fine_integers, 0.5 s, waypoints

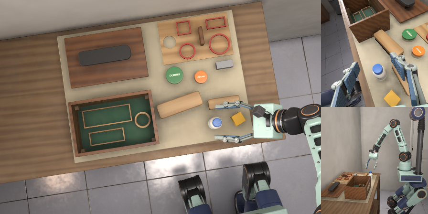R 398 32 137, 18 71 -68, 97 -25 -1, 79. Base. Camera 389 236 1406, 7 -3 -100, -22 -98 1
39828,3153,13662,-19756,-15204,-8585,7865,0,0,0

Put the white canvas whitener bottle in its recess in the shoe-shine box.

39712,3380,12766,-19906,-15268,-8481,4603,-7,11,1
